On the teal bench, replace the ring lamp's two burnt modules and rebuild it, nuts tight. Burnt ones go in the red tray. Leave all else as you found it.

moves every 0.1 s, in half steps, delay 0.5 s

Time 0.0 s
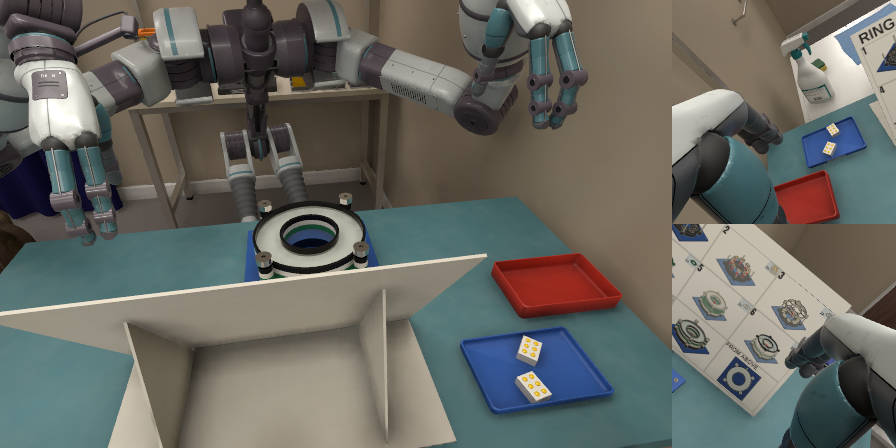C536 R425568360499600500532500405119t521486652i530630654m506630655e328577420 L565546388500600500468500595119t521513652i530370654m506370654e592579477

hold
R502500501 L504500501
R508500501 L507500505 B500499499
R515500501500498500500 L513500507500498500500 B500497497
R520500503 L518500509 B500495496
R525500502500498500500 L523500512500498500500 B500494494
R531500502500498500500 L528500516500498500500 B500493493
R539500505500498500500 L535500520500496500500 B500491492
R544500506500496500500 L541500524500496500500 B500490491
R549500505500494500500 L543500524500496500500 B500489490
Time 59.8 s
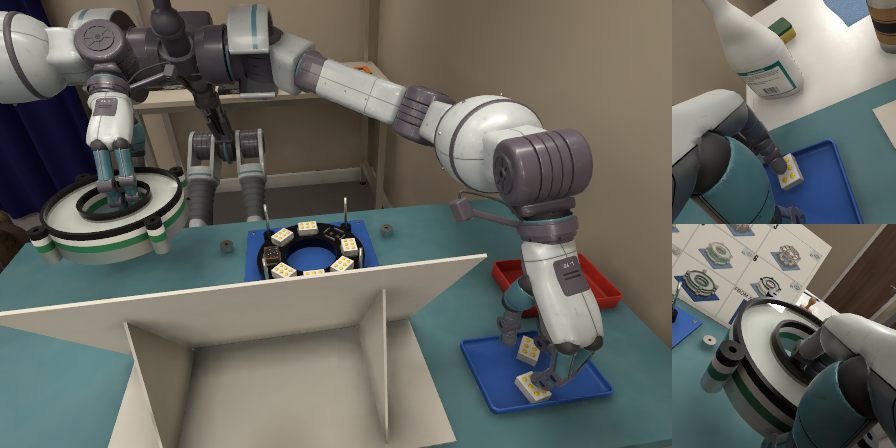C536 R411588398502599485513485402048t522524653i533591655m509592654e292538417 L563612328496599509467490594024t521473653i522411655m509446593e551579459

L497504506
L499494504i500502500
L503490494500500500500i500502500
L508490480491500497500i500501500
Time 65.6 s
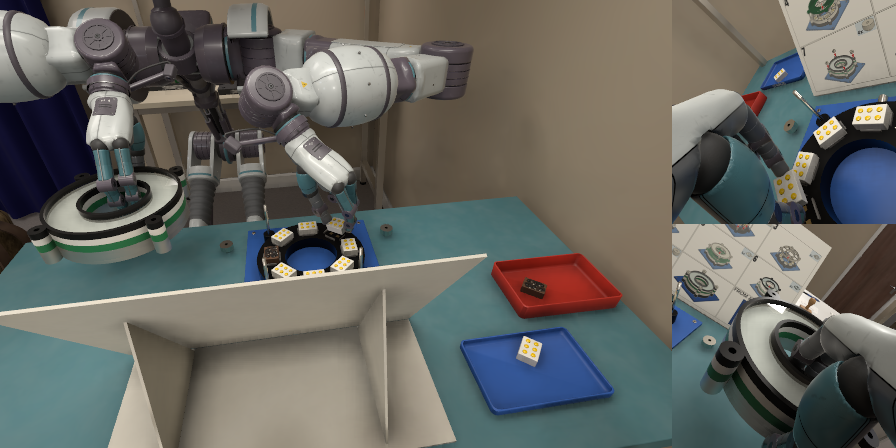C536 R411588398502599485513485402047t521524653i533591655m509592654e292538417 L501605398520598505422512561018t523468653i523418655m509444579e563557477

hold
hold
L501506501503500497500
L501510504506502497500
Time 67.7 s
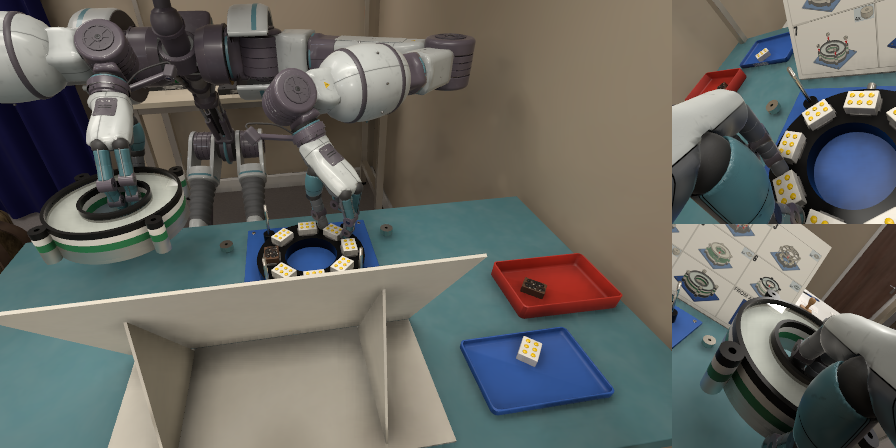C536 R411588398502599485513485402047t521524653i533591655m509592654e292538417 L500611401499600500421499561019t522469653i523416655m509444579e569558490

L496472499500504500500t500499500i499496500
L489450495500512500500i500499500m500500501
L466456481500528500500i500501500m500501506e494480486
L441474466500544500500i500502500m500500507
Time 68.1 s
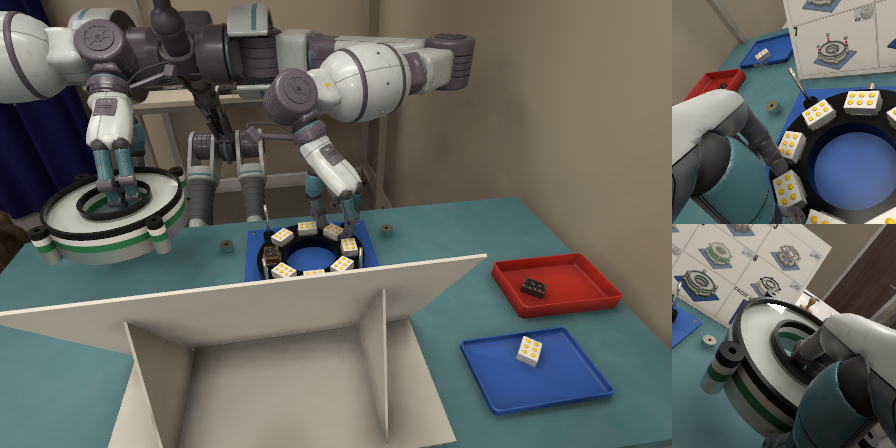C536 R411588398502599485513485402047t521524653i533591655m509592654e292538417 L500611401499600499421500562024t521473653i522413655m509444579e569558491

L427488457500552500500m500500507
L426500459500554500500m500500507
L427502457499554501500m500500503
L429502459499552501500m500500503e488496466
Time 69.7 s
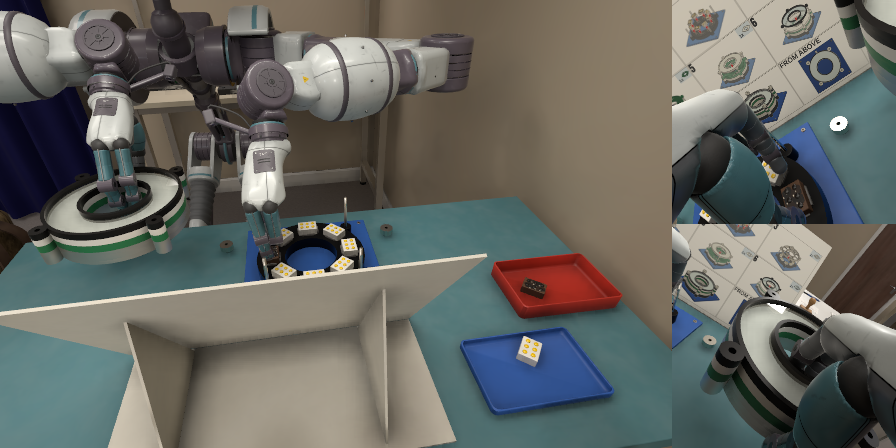C536 R411588398502599485513485402048t521524653i533591655m509592654e292538417 L470605384500600500487500599024t521473653i522411655m509446593e563555476

hold
L499502501t500495500i500502500
Lt500500499i500502500
Lt500495499i501507499m500500499
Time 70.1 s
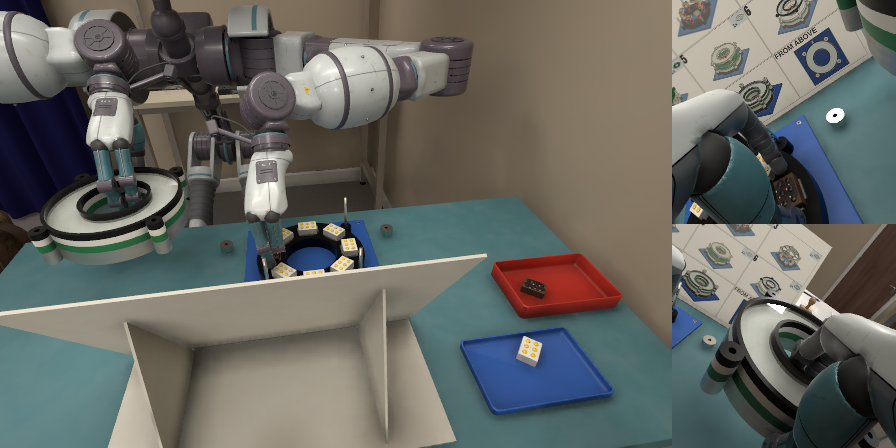C536 R411588398502599485513485402048t521524653i533591655m509592654e292538417 L471610384499600500487500599024t521473653i522411655m509446593e563557476

Lt501490497i502512497m500501496
Lt501486497i502515496
Rt502534491 Lm500500496
Lm500500496
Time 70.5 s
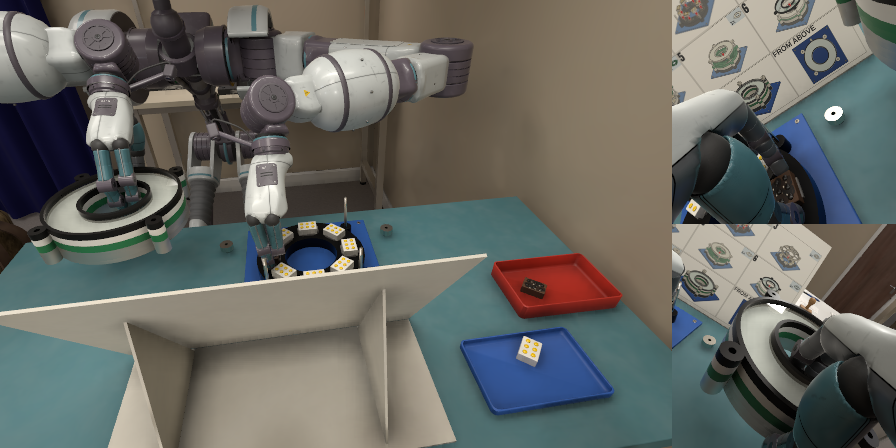C536 R411588398502599485513485402048t521524653i533591655m509592654e292538417 L470611384499600499487501599018t522469653i523415655m509446593e563557477

Lm500500496
L500498500m500500496
L501482501
L506462500m500500496
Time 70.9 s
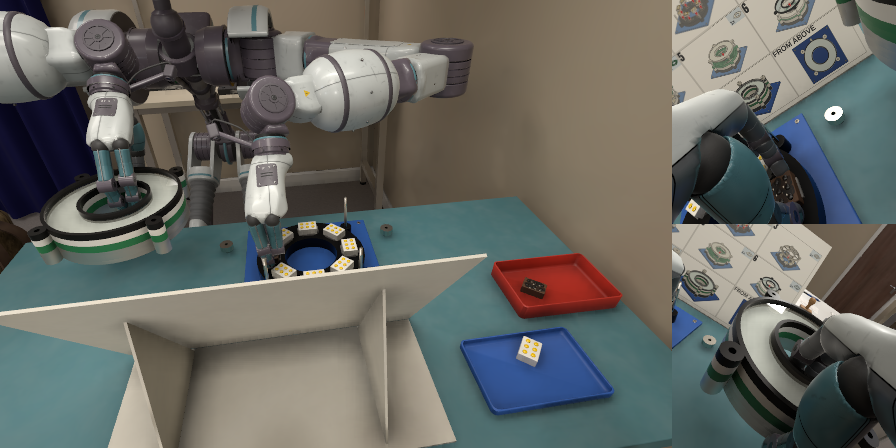C536 R411588398502599485513485402048t521524653i533591655m509592654e292538417 L470611384499600499487501599016t521468653i523417654m509447589e563557477

L523438497
L545426494500498500500m500500496
L575436492e518480548
L595456489500498500500m500499498e521486559
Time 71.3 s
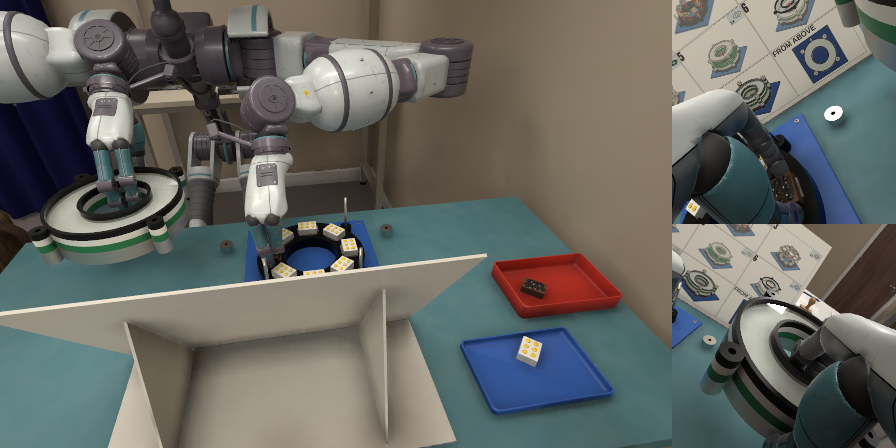C536 R411588398502599485513485402047t520524653i533591655m509592654e292538417 L470611384499600500487500599016t521468653i523417654m509446585e563557476

L606476488
L609488488500498500500
L610496487
L609498485499498499500
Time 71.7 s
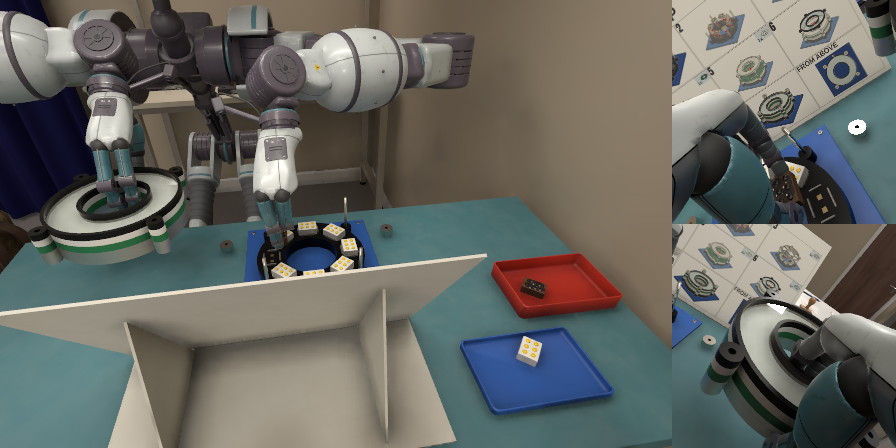C536 R411588398502599485513485402047t520524653i533591655m509592654e292538417 L476599383499600499486501599016t521468653i523417654m509446581e565554480

L610498487
L609500488500498500500e511502544
L610500487500498500500e508500538
L609498485e505502530
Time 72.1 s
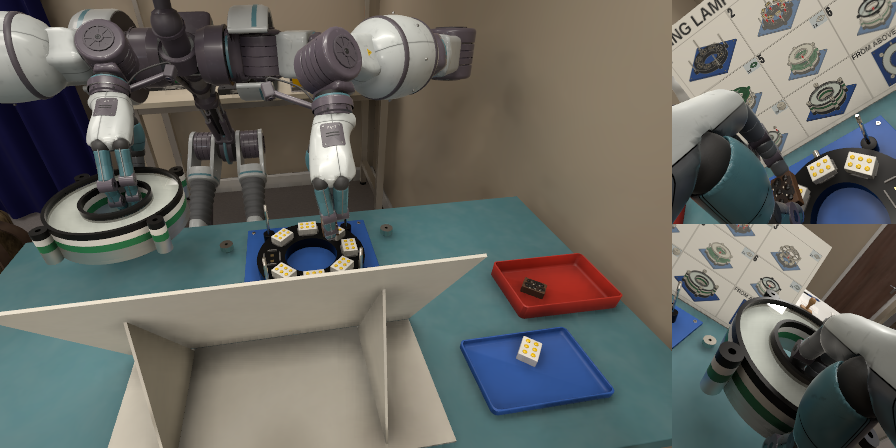C536 R411588398502599485513485402047t520524653i533591655m509592654e292538417 L498593380499600500485500599017t521468653i523417654m509445579e570554494

L610500487499496499500e505502524
L609500488
L609500488
L610500487499498499500
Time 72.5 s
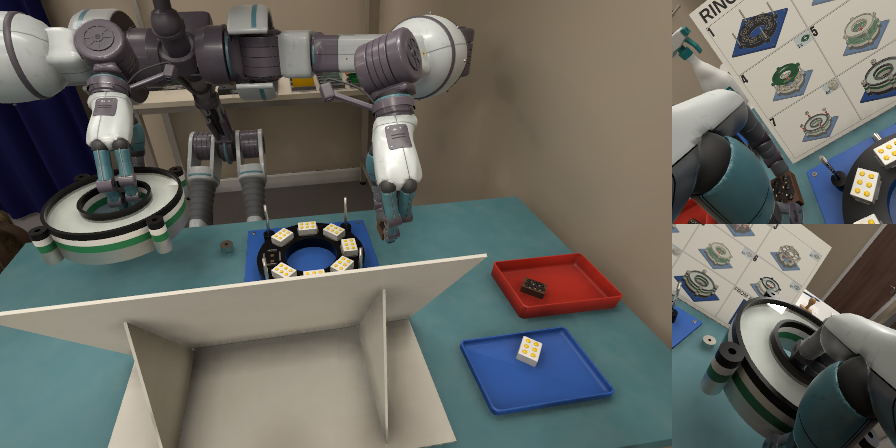C536 R411588398502599485513485402047t520524653i533591655m509592654e292538417 L521593377499600500484500599017t521468653i523417654m509445579e572555504

L609500485
L607502487499498499500
L607506487
L607516487500496500500e500498486
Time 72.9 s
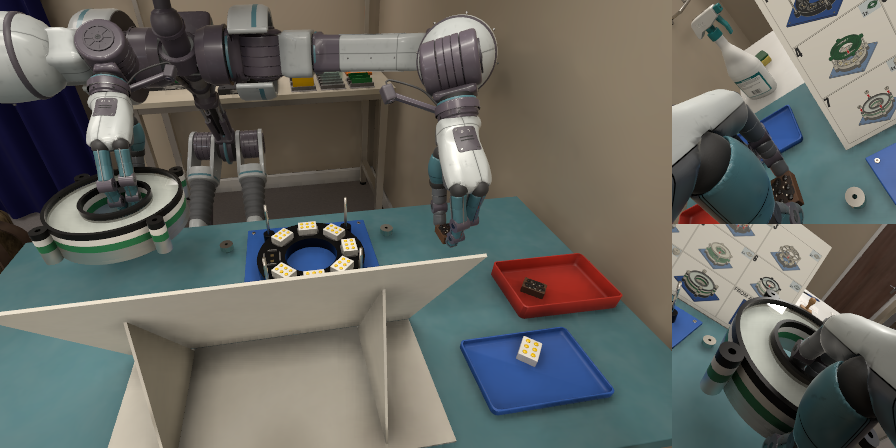C536 R411588398502599485513485402047t520524653i533591655m509592654e292538417 L545593374499600500482500598017t521468653i523417654m509445579e573556509

L600534488e498498484
L588548490
L556556493
L525552497t502486497m500499500
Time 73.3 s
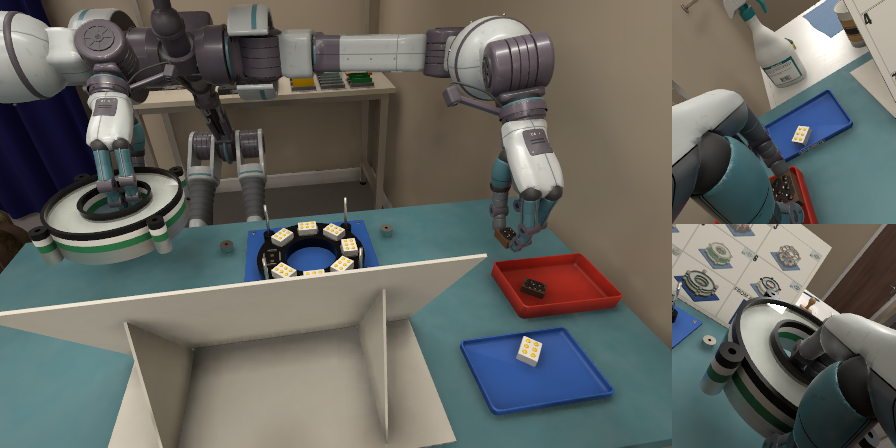C536 R411588398502599485513485402047t520524653i533591655m509592654e292538417 L572593370499600499481501598017t521468653i523417654m509445579e573556510

L507530501
L500510503499498499500
hold
hold
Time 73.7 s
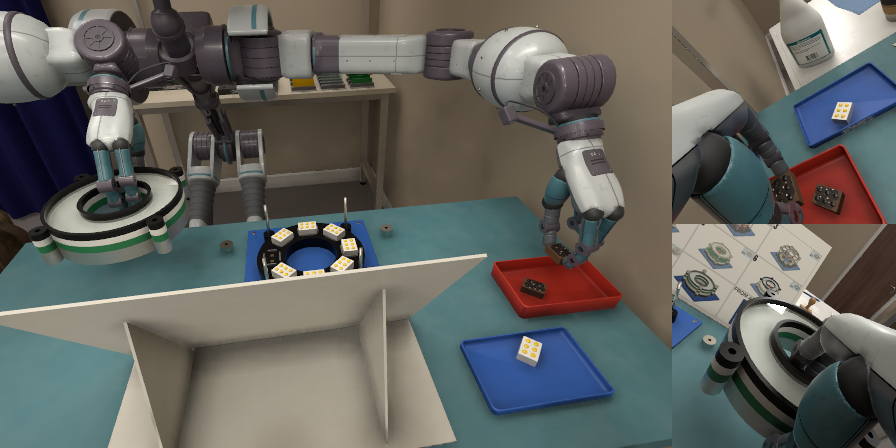C536 R411588398502599485513485402047t520524653i533591655m509592654e292538417 L593601368499600500480500598017t521468653i523417654m509445579e573557506

L501518499500500497500
L503536497
L501540499
L500532500
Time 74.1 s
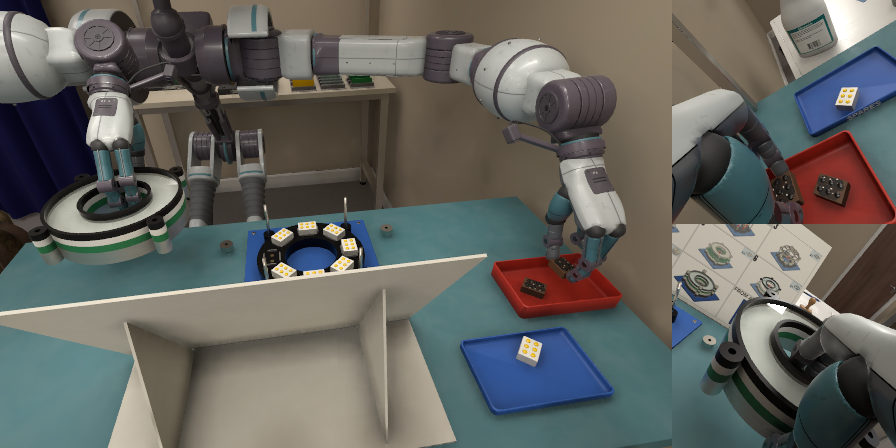C536 R411588398502599485513485402047t520524653i533591655m509592654e292538417 L594607368499600499479500598017t522468653i523417654m509444579e573558506

L499522501
Rt504534491 L499518501t501490498i501510498
L499510501500502500500t500497499i500503499
L500502500500504500500t500501500i500499500
